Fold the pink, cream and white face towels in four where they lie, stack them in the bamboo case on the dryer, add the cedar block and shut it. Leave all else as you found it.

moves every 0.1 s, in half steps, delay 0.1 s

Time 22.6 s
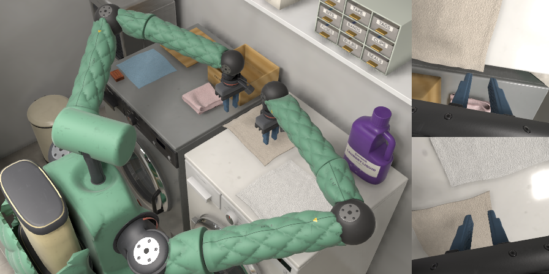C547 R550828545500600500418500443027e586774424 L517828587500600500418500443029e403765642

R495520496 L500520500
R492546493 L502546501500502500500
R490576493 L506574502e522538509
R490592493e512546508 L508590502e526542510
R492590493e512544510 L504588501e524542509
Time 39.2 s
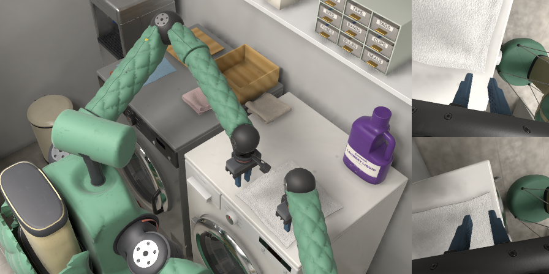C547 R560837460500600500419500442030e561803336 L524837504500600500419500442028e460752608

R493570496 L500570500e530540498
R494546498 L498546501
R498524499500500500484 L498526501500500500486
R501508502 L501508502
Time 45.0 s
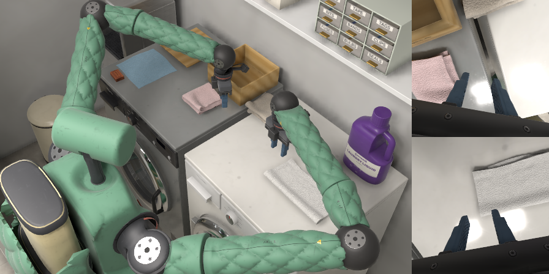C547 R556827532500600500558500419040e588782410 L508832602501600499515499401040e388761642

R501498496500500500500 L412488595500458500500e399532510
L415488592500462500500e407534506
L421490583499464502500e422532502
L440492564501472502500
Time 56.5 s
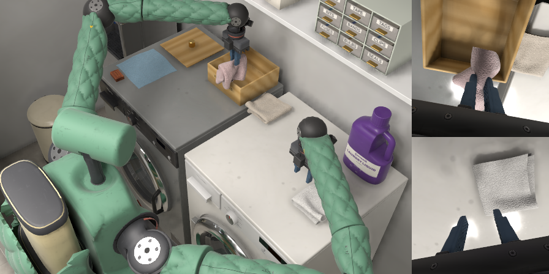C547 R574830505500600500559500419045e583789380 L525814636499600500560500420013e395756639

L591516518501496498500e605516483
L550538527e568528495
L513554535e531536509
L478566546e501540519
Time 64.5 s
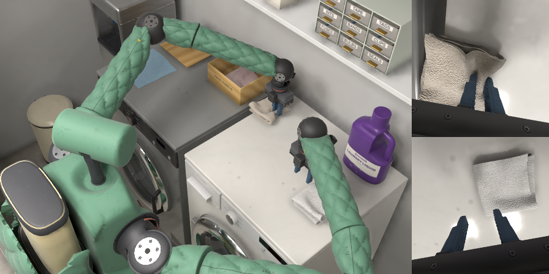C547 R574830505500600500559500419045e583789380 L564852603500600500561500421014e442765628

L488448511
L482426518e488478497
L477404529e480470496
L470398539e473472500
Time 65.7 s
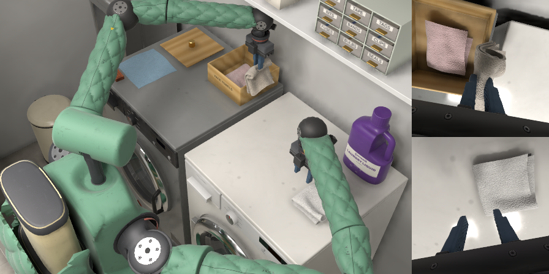C547 R574830505500600500559501419045e583789380 L543815634501600500561499421014e415755634

L435496600e460522522
L435498600e463524518
L439504595e470526518
L450512579e481526515
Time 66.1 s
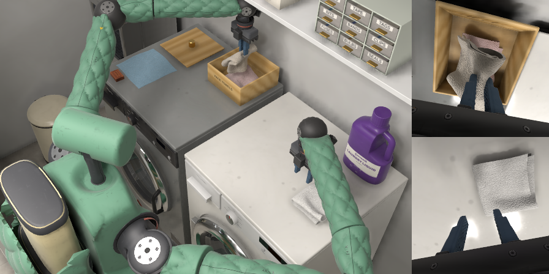C547 R574830505500600500559500419045e583789380 L530814655500600500561499421014e403758639

L474528545
L498544508
L521550471
L533550451e549514498
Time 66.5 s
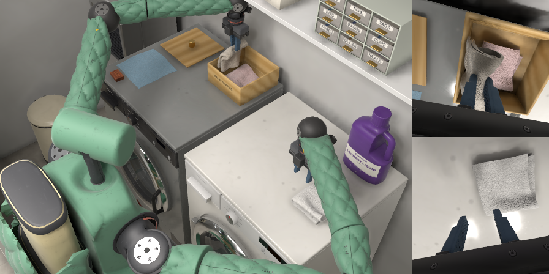C547 R574829506500600500559500419045e583789380 L524821664500600500561500421014e400764642

L539550447
L536552448
L530554455
L526552462
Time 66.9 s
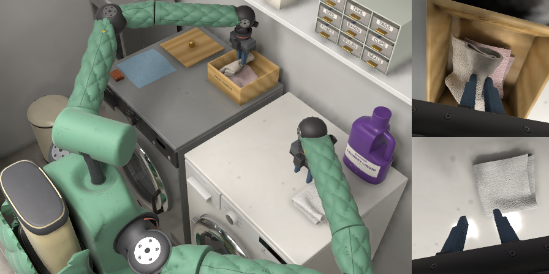C547 R574830505500600500559500419045e583789380 L532833654500600500561500421014e407766641

L521546471e542520498
L516538473e539512495
L512528481e532514497
L506516487500500500512
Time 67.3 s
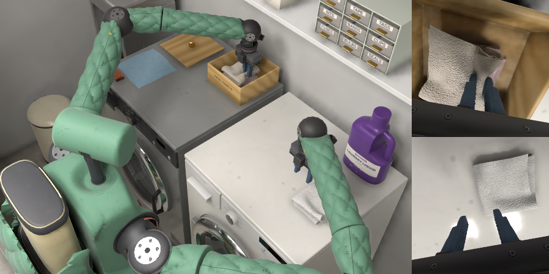C547 R574830506500600500559500419045e583789380 L537842648500600500561500421014e411768641

L502506492
L501498496500500500526
L501494498
L499494498
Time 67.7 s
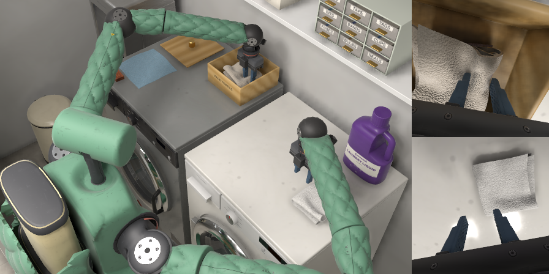C547 R574830505500600500559500419045e583789380 L538844647500600500561500421040e412768641

L499496498
hold
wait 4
L497498497
hold
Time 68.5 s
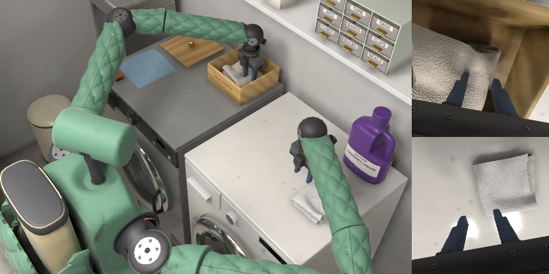C547 R574830505500600500559500419045e583789380 L538843646500600500561500421040e413768641

hold
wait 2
R509516497498504499500 L496482501501504498500
R524538495498508499500 L494464500501506498500
R535562494500510500500 L489438501500512500500e506486493
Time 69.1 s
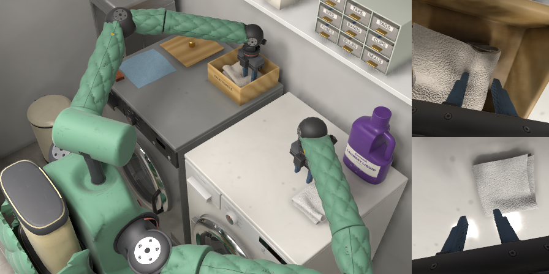C547 R575831505500600500558500419045e583790380 L538843646500600500561500420040e412768641

R540576493501512498500 L483422501500516500500e498480493
R527576493501510498500 L465420504500522500500e480482498
R511566497 L441434508500526500500e459490505
R500540500 L415456513500532500500e436502512
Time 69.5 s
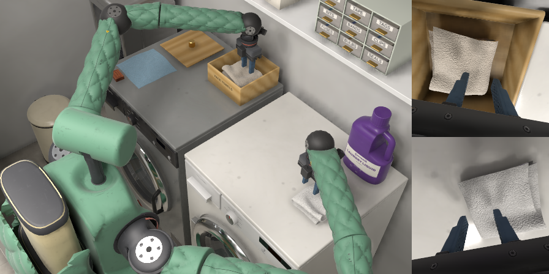C547 R582846504500600500552500415045e583796378 L535829646500600500551500414040e407763640

R498522501500500500485 L397472518500534500500e415514519
L386482519500534500500e409522519
R497502503500500500490 L384488518499536502504e404526515
R497502503500500500490 L384490518499536502500e405530512
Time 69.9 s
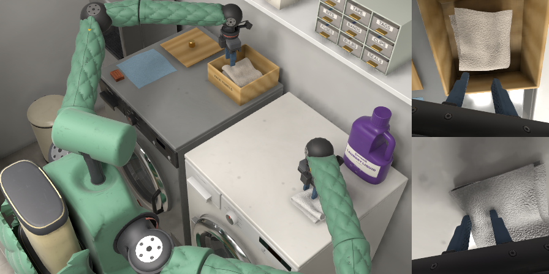C547 R583852504500600500551500414031e584798378 L515822649501600501530500404040e387764643

R497502503500500500490 L384492518499536502507e404532509
R495502503500500500490 L385494516500536500500e403534505
R496500501502500501490 L380498517500536500500
R498500501502500501490 L382498518499536502500
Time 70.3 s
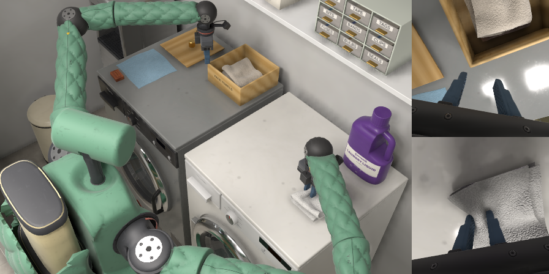C547 R582852505501600499551499414022e584798379 L491821653501600501504501400047e364770644

R498502499500500500492 L385498516499536502505
R498502499500500500492 L383498516499536502500e407548489
R498502499500500500493 L383496516499536502503e408550486
R499502498501500502493 L385496514500536500500e409556482
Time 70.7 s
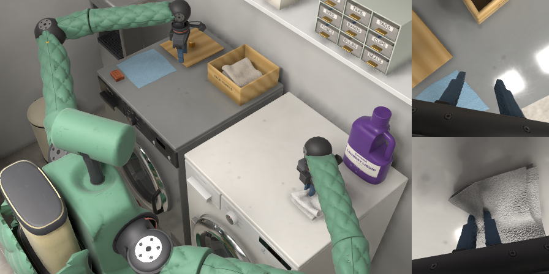C547 R582852505501600500551499414014e584798379 L467821656501600500478500403052e341781642

R499502498501500502493 L385498516500536500503e413560478
L383498516499536502500
L385500516499536502503
R501502498500500500500 L385508514499536502500
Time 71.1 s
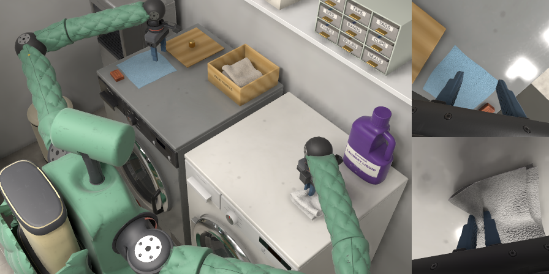C547 R582851505500600500551500414013e584798379 L443821660501600500453500412058e321795637

L387516515502534501503
L389520515502534501500
L390526513499534502500
L394526513499534502500e445572459
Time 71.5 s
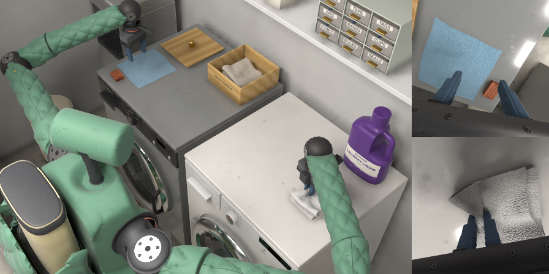C547 R582852505500600500552500414013e584798379 L419825663501600500432501426064e304811629

L403526511501530502500e453570461
L426518510500524500500
L448512506500516500500
L477504501
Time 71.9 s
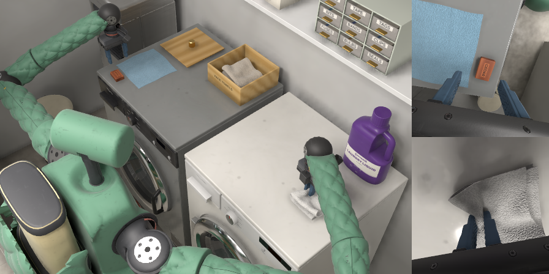C547 R582852505500600500552500414013e584799379 L399830666501600500418501443064e293826620

L492498498
hold
hold
hold
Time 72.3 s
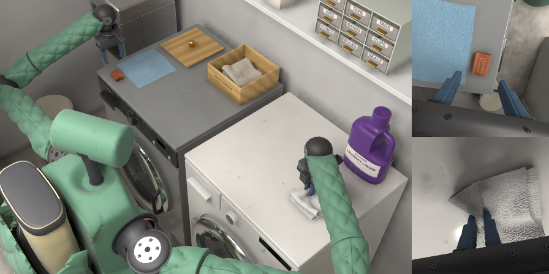C547 R582852505500600500552500414013e584799379 L396831666501600500416501445064e292828618

hold
L501496496
hold
L501496496
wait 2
R501490496
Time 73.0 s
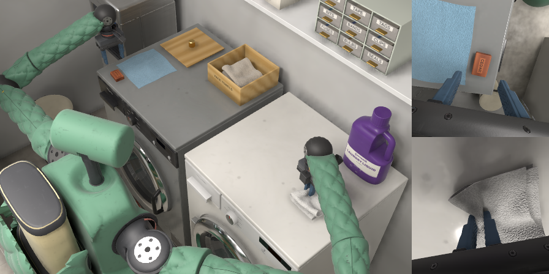C547 R582852505500600500552500414013e584799379 L396831666501600500417500445064e292828618

R502472492e499486502
R502446492500504500500e499476504
R499422496500510500500e499468510
R493406508500520500500e503464526
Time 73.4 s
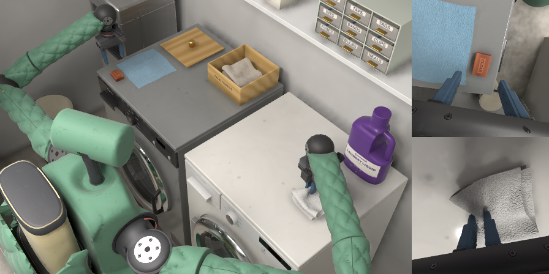C547 R582844504500600500550500413013e583795378 L397831666501600500417500445064e291828618

R484396527500530500500e506454543 L501496498500502500500
R473406548498538499500
R464420565498540499500
R455442581500538500500
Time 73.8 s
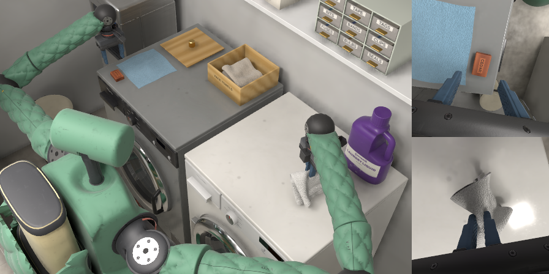C547 R579827510500600500533500406013e584787385 L397831666501600500416500446064e292827618

R448460593502536501500e513458606
R443474602502534501500e509456617
R442480604501532498500e504460620 Le509500505
R442484606500532500500e501466623
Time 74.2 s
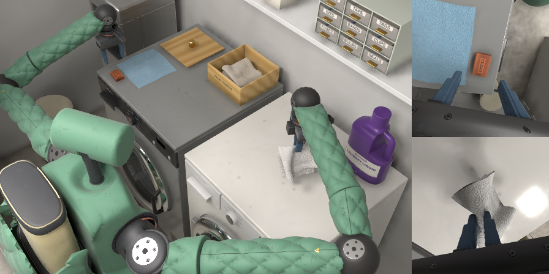C547 R569818529500600500509500400013e586778405 L397831666500600500416500446064e292827618

R442482606502532501500e495470622
R442482606502532501500e489468622
R442488604501530498500e485474623
R442492604500528500500e480478623
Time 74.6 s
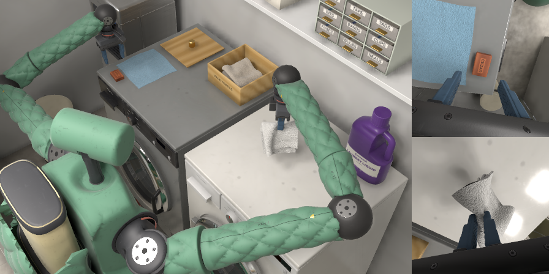C547 R557815551500600499486500401012e585771429 L397831666500600500416500446064e292828618

R442496606502528501500e474480624
R442496606502530501500
R442496604502530499500
R442498606502530499500
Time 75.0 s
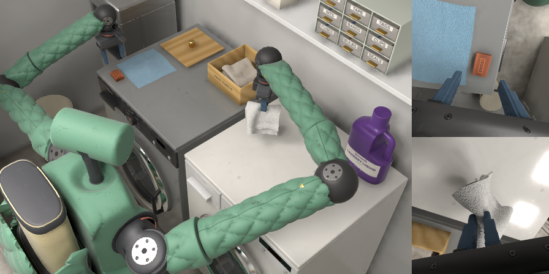C547 R545814574500600499467499406012e579765452 L397831666500600500416500446064e292828618

R442498604500528500500e452490619
R442498604500528500500e446490620
R442496606502528501500e442494620
R444498605502528499500e437498615
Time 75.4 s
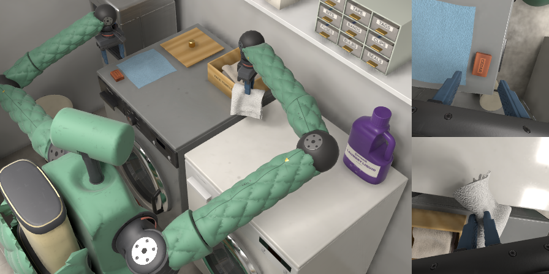C547 R532814597500600499448499414012e569762476 L397831666500600500416500446064e292828618

R442498604502528499500
R440496605502528501500
R444496605502528501500
R460498601502526501500
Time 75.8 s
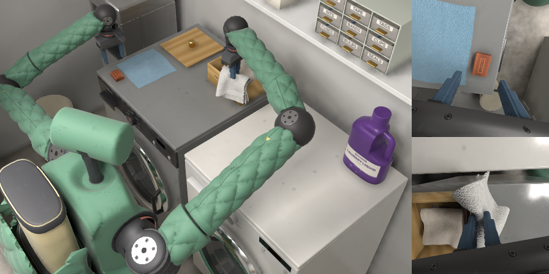C547 R520814619500600499433500426012e556761497 L397831666500600500416500446064e292828618

R479502594501522498500
R514508579502516499500
R542514569
R565524557502504501500
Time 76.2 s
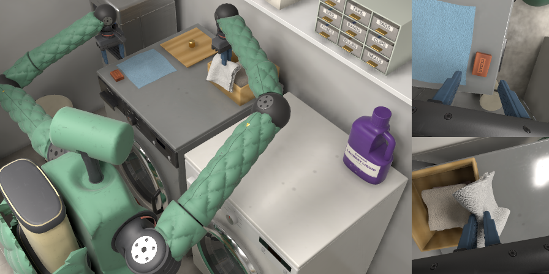C547 R515815639500600499422500437012e542765515 L397831666501600500416500446064e292828618

R567536549
R565544542
R556550535
R548552529
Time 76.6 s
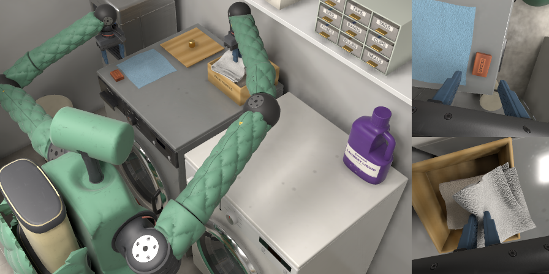C547 R529824652500600500422499438012e535776525 L397831666500600500416500446064e292828618

R541554524
R534546520
R528542517
R520528510
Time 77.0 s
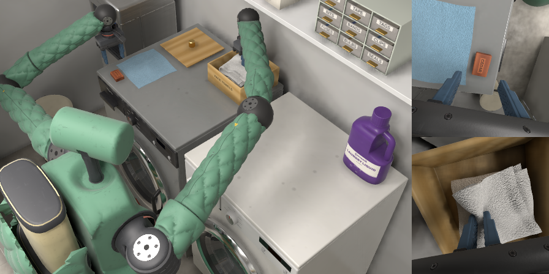C547 R536834657500600500422499438012e533783530 L397831666501600500416500446064e292828618

R511518505501502498514
R508504500
R506498500501500498528
R502496499500500500500
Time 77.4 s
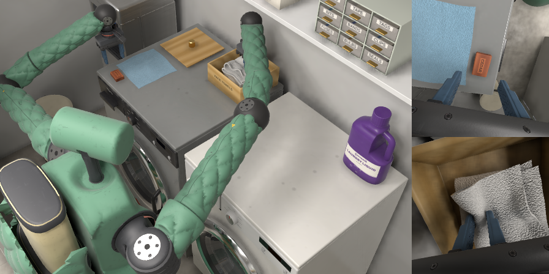C547 R539839660500600500421500438036e530786532 L397831666501600500416500446064e292828618

R501496498
hold
R499496496
hold
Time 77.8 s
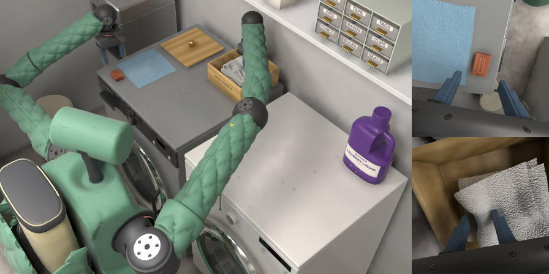C547 R539838660500600499421500438040e529787533 L397831666501600500416500446064e292828618

hold
R500490494502494499500 L499516496
R500482492503488497500 L499536496500500500497
R500468485502478494500 L499560496
R499462481502470494500 L501572496
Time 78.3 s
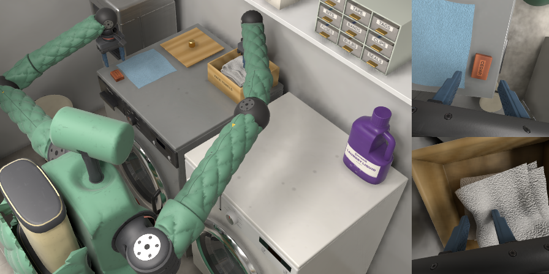C547 R540835659502600500427502432040e531784531 L397839666500600500416500446062e290830616

R499464475502464494500 L499572496502500501500e482496484
R499470466504460493500e520478481 L499562496
R501476461504460493500 L499542496
R500480456502460492500 L501526496500500500479
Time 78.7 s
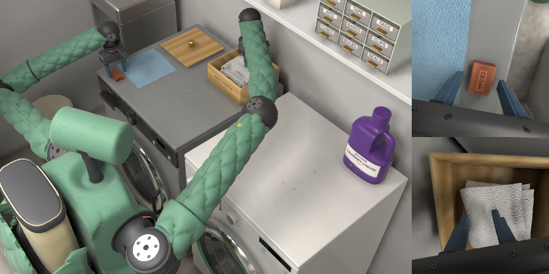C547 R540830654506600503445506416040e536779526 L397851666500600500416500446061e287830614

R498484458502460492500 L501512498
R498482458502460492503 L499500502500500500479
R500484458502462494500 L498496499
R498482458502462494509 L499496496
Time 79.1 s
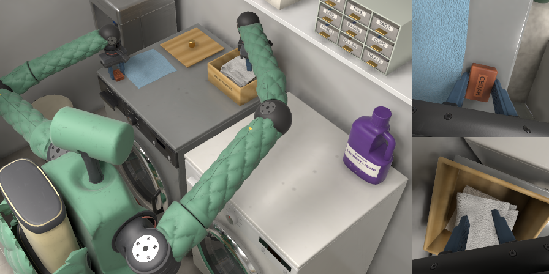C547 R540827646510599508472510405043e545773516 L397854666500600500416500446039e287831613

R498482458502462492500
R498482458504460493506
R498484458502460494500
R498484458502460494506 L501496498
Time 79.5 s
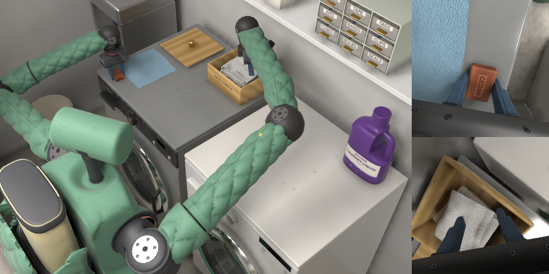C547 R539824638513598513500513401055e553770506 L397854665500600500416500446039e286831613

R498484458502460492500
R498482458502462492506
R498482458502462492500e520494468
R497482460502460492505
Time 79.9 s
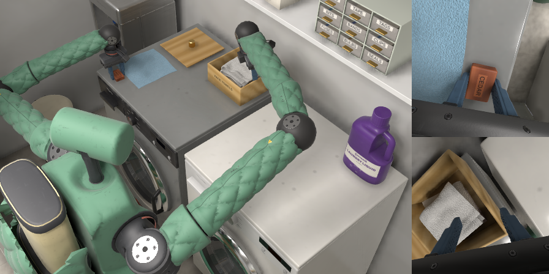C547 R539821630514597518529514405067e560768497 L397854665500600500416500446039e287831613

R498482458502460492500
R498484458504460495506
R498484458504462495500
R496484457502462492506
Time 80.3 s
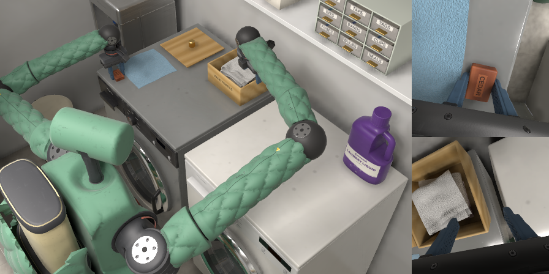C547 R539818621512596525558514420078e567767484 L397854665500600500416500446039e287831613

R495482459502460492500
R495484459502460492506
R498484458502462494500
R496482457502462492506
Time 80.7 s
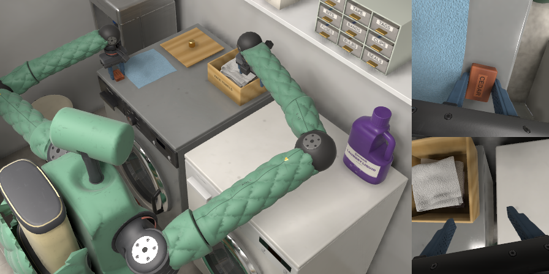C547 R538815613510595530579511440090e572768475 L397854665500600500416500446039e287831613

R496482457502460492500
R496484457502460492505e516510467
R496484457502460492500e516510467
R496484457502460492506e515512469
